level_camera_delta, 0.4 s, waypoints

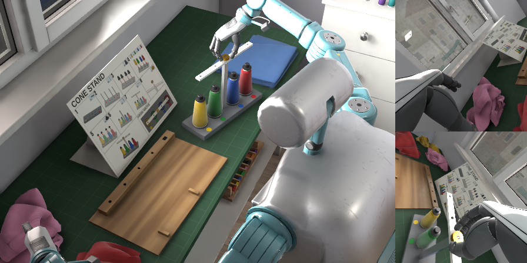R 100 1046 1479, -1 100 0, -98 -1 -18, 24, tips 15 28 124, 24 66 125, 7 67 125. L -348 1038 690, -19 93 31, 53 36 -77, 96, tips 15 12 123, 21 -106 124, 4 -106 125. Base. Camera 2034, 0 69 73, 100 0 0

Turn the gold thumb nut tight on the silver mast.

R501501501500544499481t501514496i499493498m499490497 L500500500
